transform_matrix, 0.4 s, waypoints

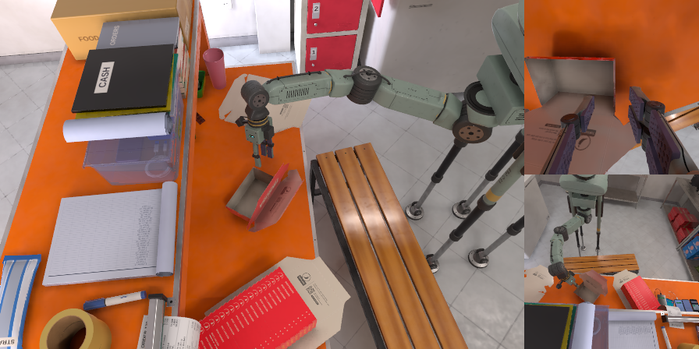R 898 16 140, -2 25 -97, -56 -80 -19, 45. Camera 862 752 1230, 3 -52 -85, -100 5 -6
matrix: 0.826 -0.563 -0.019 0.898 -0.542 -0.804 0.246 0.016 -0.154 -0.193 -0.969 0.140; gripper: 0.045

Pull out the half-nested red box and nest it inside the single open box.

matrix: 0.826 -0.563 -0.021 0.899 -0.541 -0.804 0.246 0.010 -0.156 -0.192 -0.969 0.189
